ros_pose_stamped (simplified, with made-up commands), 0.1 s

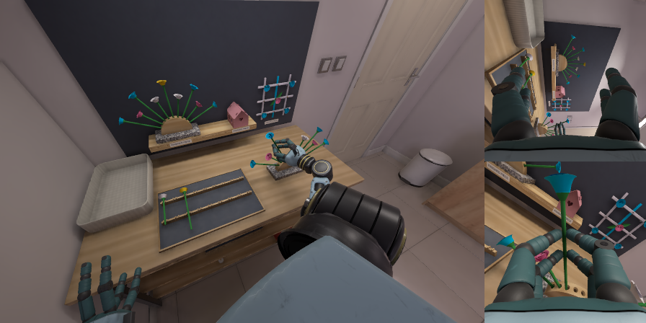R 379 -585 209, 97 -22 -13, -13 -85 51, 3, tips 19 -11 131, 19 8 131, -19 9 131, -19 -10 131. L 397 70 198, 89 -46 6, -2 8 100, 112, tips 19 66 131, 19 -66 131, -19 -66 131, -19 66 131. Base. Head -47 43. Camera 107 -62 652, 50 -53 -69, -73 -68 0
right_pose: {position: {x: 0.3791, y: -0.5848, z: 0.2086}, orientation: {x: 0.742, y: 0.116, z: 0.613, w: 0.245}}
right_gripper: {position: 0.0034}
right_thumb: {thumb_x: 0.0186, thumb_y: -0.0112, thumb_z: 0.1305}
right_index: {index_x: 0.0186, index_y: 0.0084, index_z: 0.1310}
right_middle: {middle_x: -0.0186, middle_y: 0.0090, middle_z: 0.1308}
right_ring: {ring_x: -0.0186, ring_y: -0.0104, ring_z: 0.1307}
left_pose: {position: {x: 0.3967, y: 0.0703, z: 0.1975}, orientation: {x: 0.575, y: 0.374, z: 0.358, w: 0.633}}
left_gripper: {position: 0.1117}
left_thumb: {thumb_x: 0.0186, thumb_y: 0.0661, thumb_z: 0.1310}
left_index: {index_x: 0.0186, index_y: -0.0661, index_z: 0.1310}
left_middle: {middle_x: -0.0186, middle_y: -0.0661, middle_z: 0.1310}
left_ring: {ring_x: -0.0186, ring_y: 0.0661, ring_z: 0.1310}
base: {forward: 0.0000, left: 0.0000, turn_left: 0.000}
head: {pan: -0.822, tilt: 0.754}

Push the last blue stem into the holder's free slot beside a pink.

right_pose: {position: {x: 0.3892, y: -0.5900, z: 0.2062}, orientation: {x: 0.739, y: 0.114, z: 0.613, w: 0.256}}
right_gripper: {position: 0.0000}
right_thumb: {thumb_x: 0.0186, thumb_y: -0.0098, thumb_z: 0.1300}
right_index: {index_x: 0.0186, index_y: 0.0056, index_z: 0.1302}
right_middle: {middle_x: -0.0186, middle_y: 0.0059, middle_z: 0.1296}
right_ring: {ring_x: -0.0186, ring_y: -0.0078, ring_z: 0.1293}
left_pose: {position: {x: 0.3967, y: 0.0704, z: 0.1976}, orientation: {x: 0.575, y: 0.374, z: 0.358, w: 0.633}}
base: {forward: 0.0000, left: -0.0002, turn_left: 0.000}
head: {pan: -0.821, tilt: 0.754}
